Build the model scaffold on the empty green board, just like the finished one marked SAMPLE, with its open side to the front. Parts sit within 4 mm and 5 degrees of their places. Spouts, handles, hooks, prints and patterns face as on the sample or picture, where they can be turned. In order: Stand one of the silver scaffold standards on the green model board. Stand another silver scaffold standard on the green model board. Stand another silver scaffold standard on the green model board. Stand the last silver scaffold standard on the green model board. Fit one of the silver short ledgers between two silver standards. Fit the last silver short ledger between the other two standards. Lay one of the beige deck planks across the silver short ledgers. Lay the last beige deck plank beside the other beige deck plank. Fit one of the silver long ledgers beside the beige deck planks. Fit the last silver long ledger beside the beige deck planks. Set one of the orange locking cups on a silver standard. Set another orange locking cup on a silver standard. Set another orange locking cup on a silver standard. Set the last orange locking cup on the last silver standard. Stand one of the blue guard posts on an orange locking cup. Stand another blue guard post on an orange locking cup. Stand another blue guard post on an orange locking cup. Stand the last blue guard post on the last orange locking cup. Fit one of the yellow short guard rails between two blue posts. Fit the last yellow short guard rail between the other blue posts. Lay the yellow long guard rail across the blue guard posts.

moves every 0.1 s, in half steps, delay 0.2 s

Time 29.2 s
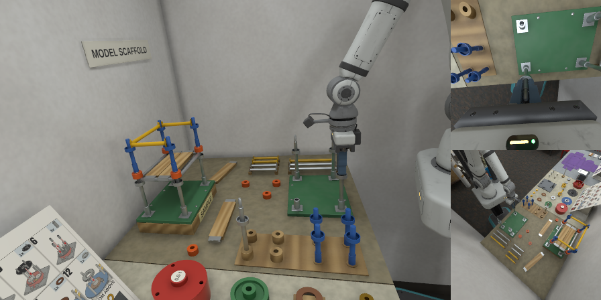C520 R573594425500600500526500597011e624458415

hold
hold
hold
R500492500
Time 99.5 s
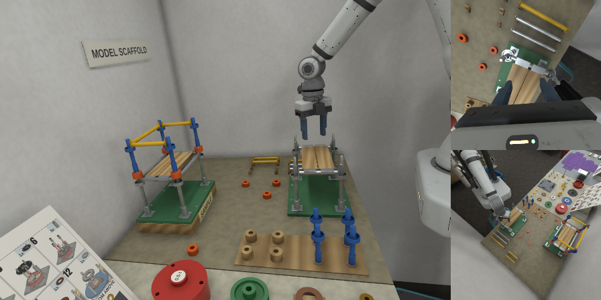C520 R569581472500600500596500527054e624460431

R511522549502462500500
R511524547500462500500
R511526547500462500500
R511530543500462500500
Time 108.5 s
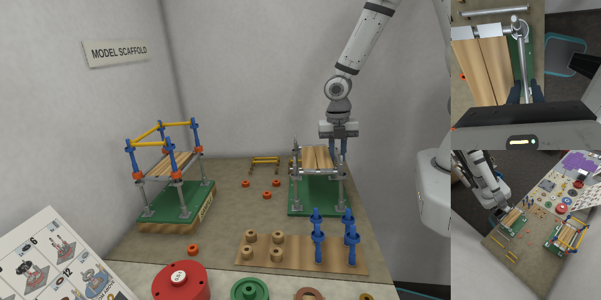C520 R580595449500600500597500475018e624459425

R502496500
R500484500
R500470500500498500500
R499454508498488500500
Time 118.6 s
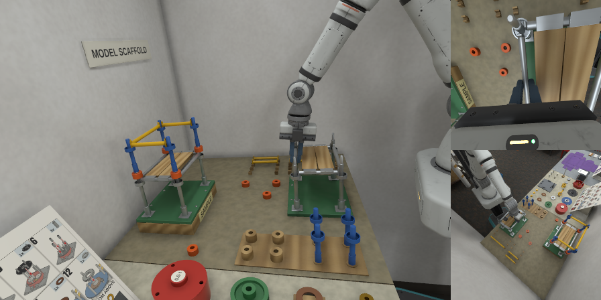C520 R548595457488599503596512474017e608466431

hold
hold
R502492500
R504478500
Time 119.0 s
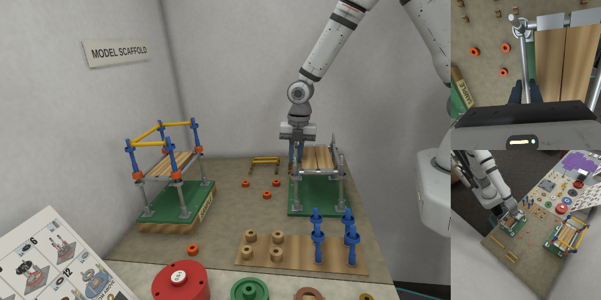C520 R548595457488599503596512474016e608466431

R500460502502492500500
R494442506502480498500
R481440515504470498500
R468450524504466496500
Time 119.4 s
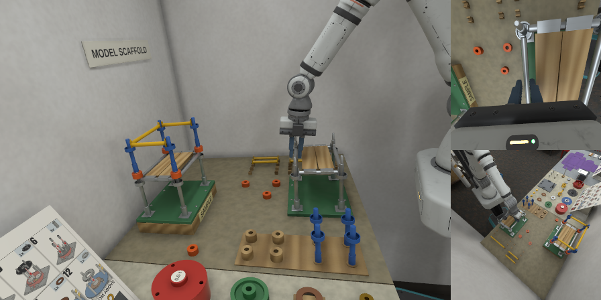C520 R548589457488599503597512478016e611464429

R456468531504462496534
R450484536502462496500
R448496536502462496500
R450506534502462496500
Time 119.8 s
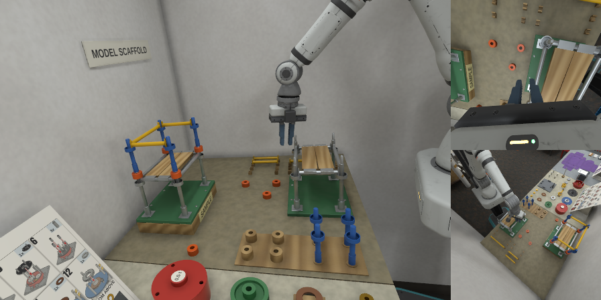C520 R541580463490599503599510504017e612463429

R452514531504462498500
R454520531504462498500
R454524531502462498500
R456528529502462496500
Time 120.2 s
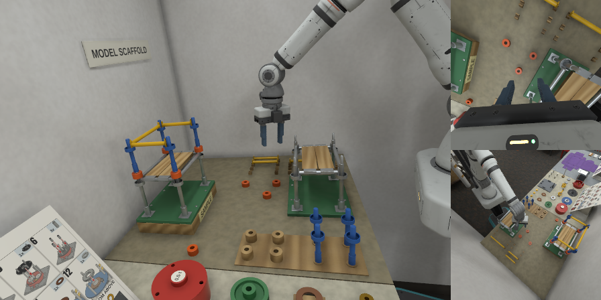C520 R530582470493600502595506531050e604469434

R458532527502462496500
R462534525502462498500
R462536525502462498500
R464538525502462498500
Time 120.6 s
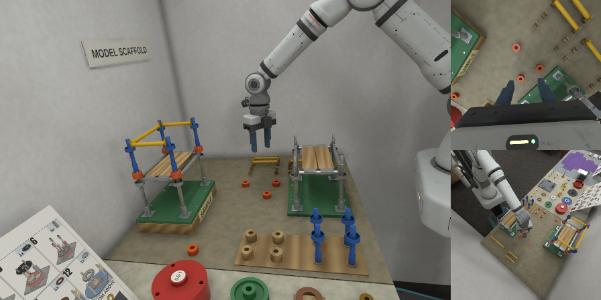C520 R521588476495600501582503556050e594477439

R463542523500462498500
R465544520500462498500
R467548520502462498500
R469552520502462498500
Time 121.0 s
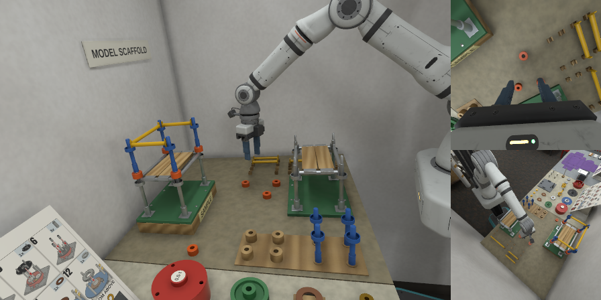C520 R513596481497600500564502577050e586486444

R471556518500464498500
R475558516500464498500
R483552511500470498500
R490540507500478498500
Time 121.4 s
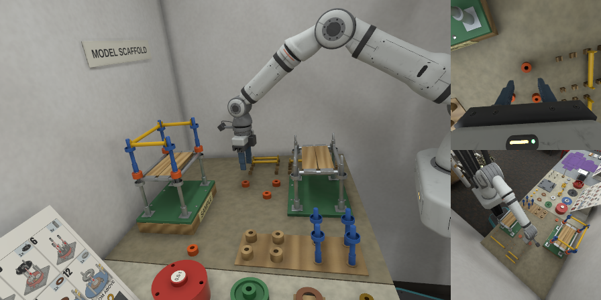C520 R507608485499600500541501591050e578497448

R496526502500486500500
R498514500500492500500
R500506500
hold
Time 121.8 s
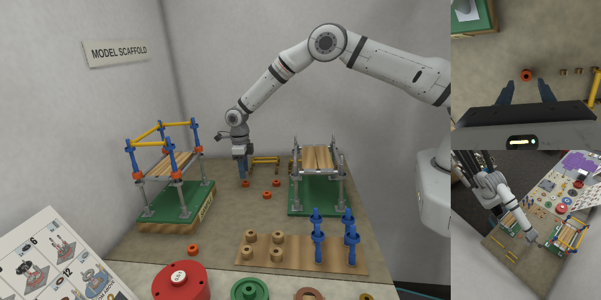C520 R505615486500600500526500596050e574505451

hold
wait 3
R500512500
R500526502
R500544502
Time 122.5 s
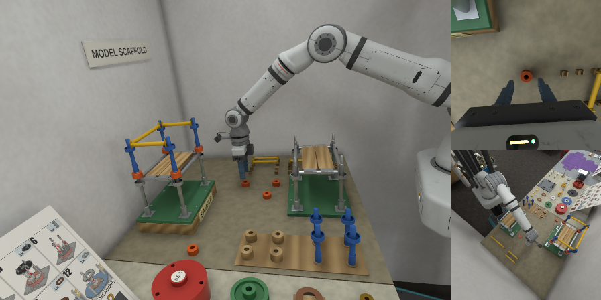C520 R505616486500600500526500597050e573506451

R500550500
R500540500
R500522500
R500508500
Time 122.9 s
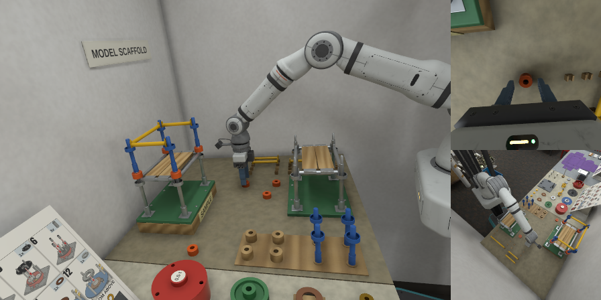C520 R505624487500600500526500597050e571511452

hold
hold
R500498500500500500460
R500498500500500500460
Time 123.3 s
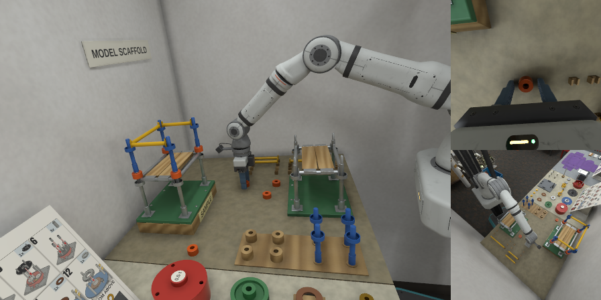C520 R505627487500600500526500597050e570512452

R500500500500500500460
R502500500
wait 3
R500500500500500500460
hold
hold
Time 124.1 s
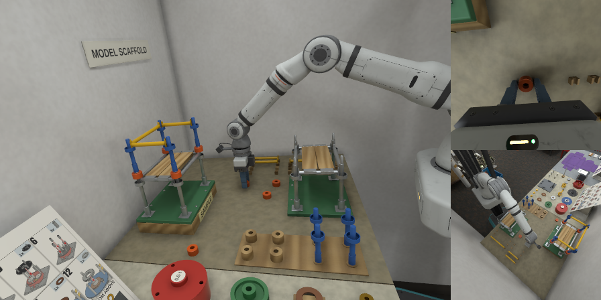C520 R505627487500600500526500597031e571512452

R500496500
R500486500
R502470500
R512444499
R526420498
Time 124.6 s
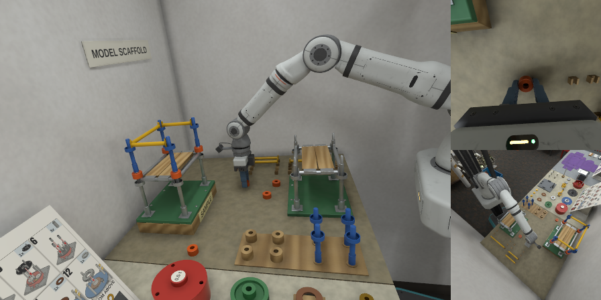C520 R505626487500600500526500597030e571512452

R542410495
R552408494
R558410494
R562412494
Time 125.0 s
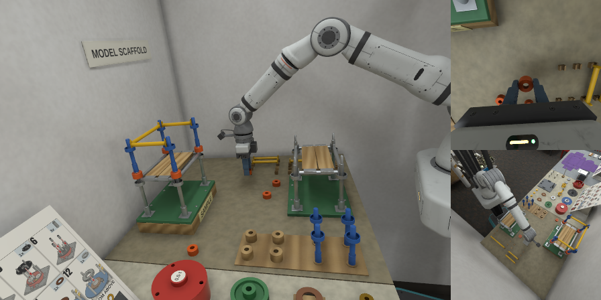C520 R510611486500600500526500597030e577500450

R564414494
R566416493
R570418493
R574422491
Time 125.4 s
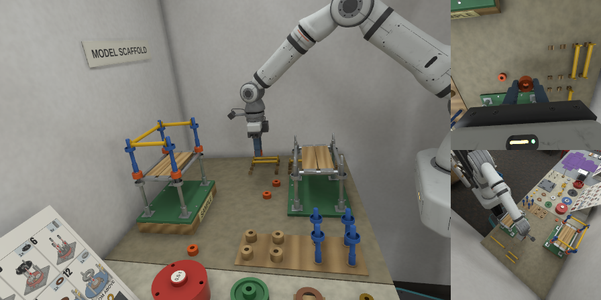C520 R522593485500600500526500597030e590483446

R582432490
R586446490
R584470490
R576492493
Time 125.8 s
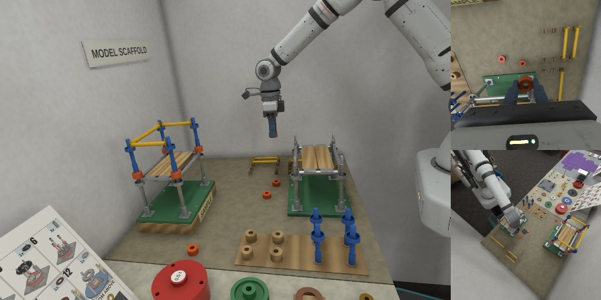C520 R538577483500600500526500597030e605470440

R554512494
R532520498
R512518499
R504510500
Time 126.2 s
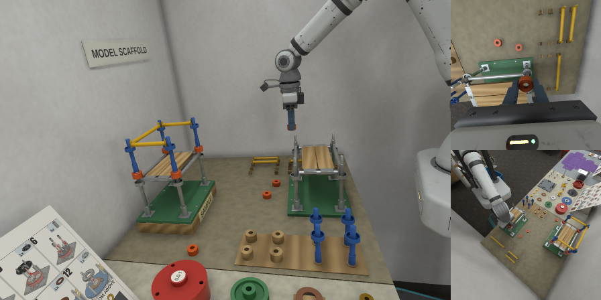C520 R553574481500600500526500597030e616464436

hold
hold
hold
hold
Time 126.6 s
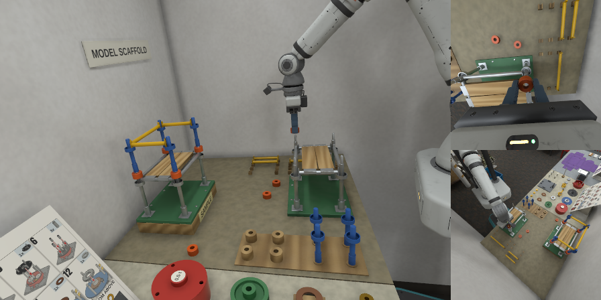C520 R555577481500600500526500597030e616464437

hold
R500514502
R500528502
R500540502
R500544500
R502542500
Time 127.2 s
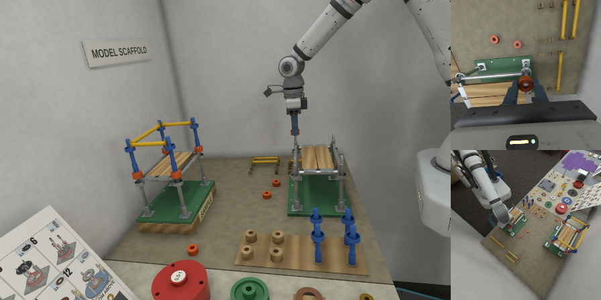C520 R555580481500600500526500597030e614465438

R502536500
R500526500
R500516500
hold
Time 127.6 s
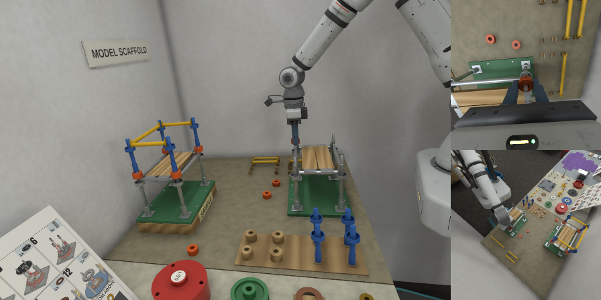C520 R555588481500600500526500597030e610468441

hold
hold
R500500500500500500510
hold
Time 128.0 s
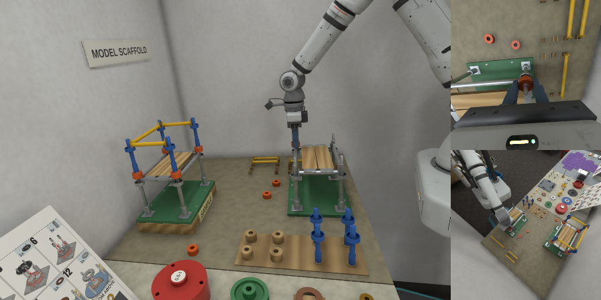C520 R555590481500600500526500597030e609468441

hold
hold
R500498500
R500484500
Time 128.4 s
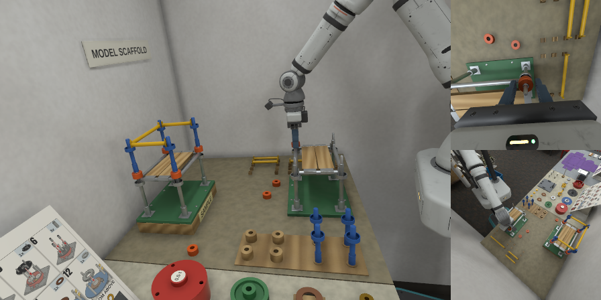C520 R555590481500600500526500597040e609468441

R500474500500496500500
R494482500500488500500
R484498503500480500510
R468514504500470500500
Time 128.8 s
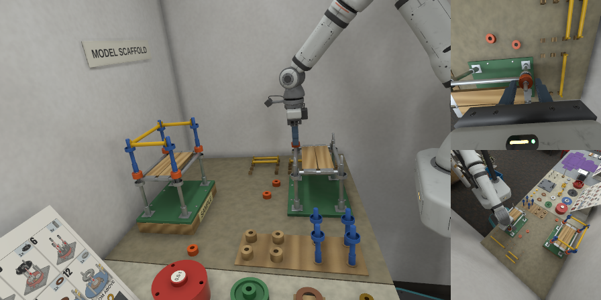C520 R555587481500600500524500597040e611467441

R454520505500464500500
R446522506500460500500
R446520506500460500500
R450522504500460502500
